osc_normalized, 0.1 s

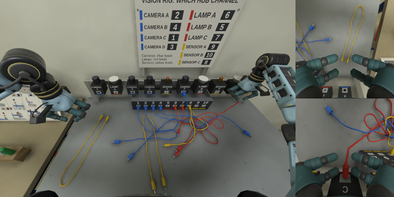R 523 -514 160, 0 0 -100, -5 100 0, 25, tips 19 -21 109, 19 20 109, -19 21 109, -19 -20 109. L 346 287 236, -1 0 -100, 0 100 0, 25, tips 19 21 109, 19 -21 109, -19 -21 109, -19 21 109. Base. Head 0 47. Camera 134 0 575, 68 0 -73, 0 -100 0

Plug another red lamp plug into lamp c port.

[-0.018, 0.010, -0.016, 0.000, 0.001, -0.041, 0.55, 0.000, 0.000, 0.000, 0.000, 0.000, 0.000, 0.000, 0.000, 0.000, 0.000, 0.000, 0.000, 0.000, 0.000, 0.000, 0.000, 0.000, 0.000, 0.54, 0.000, 0.000, 0.000, 0.000, 0.000, 0.000, 0.000, 0.000, 0.000, 0.000, 0.000, 0.000, 0.000, 0.000, 0.000, 0.000, 0.000]
